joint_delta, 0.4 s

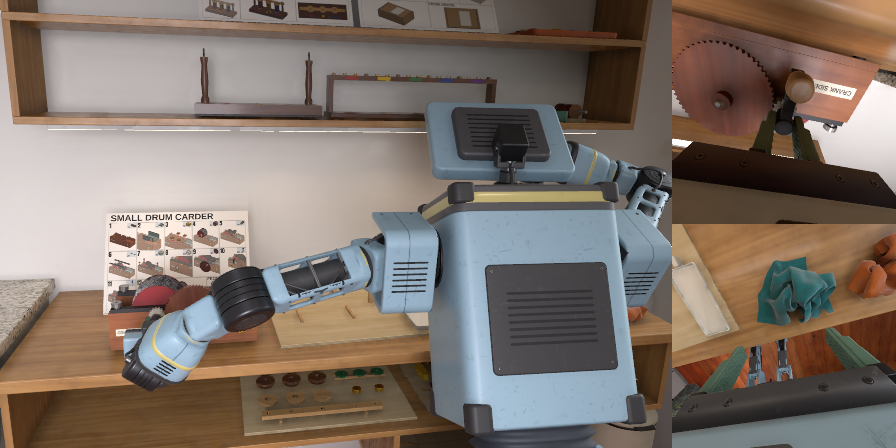R joints 138 49 -85 120 -64 102 -106, 381 -204 280, 0 0 -100, 0 -100 0, 110. L joints 119 115 -138 69 50 63 38, 271 777 94, 100 5 7, -6 100 1, 23. Torso joints 434. Base. Camera -1038 548 654, 96 -15 -24, -15 -99 2

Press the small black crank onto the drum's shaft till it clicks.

R500500500500500500499500 L504492500499504493498477 B500500500
